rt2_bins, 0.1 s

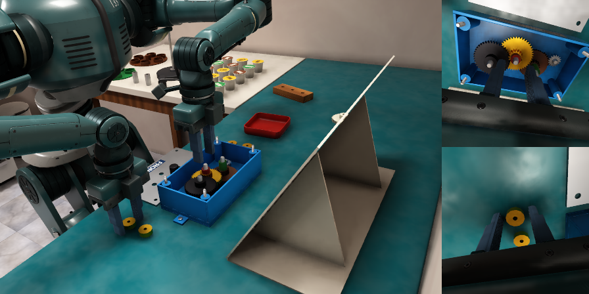R 318 -185 16, -1 1 -100, 1 100 1, 40. L 389 -12 101, 0 0 -100, 1 100 0, 31. Base. Camera 806 -548 487, -50 72 -49, 84 54 -7

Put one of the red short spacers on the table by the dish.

0 128 128 128 128 128 128 161 128 128 122 128 128 128 183 128 128 128
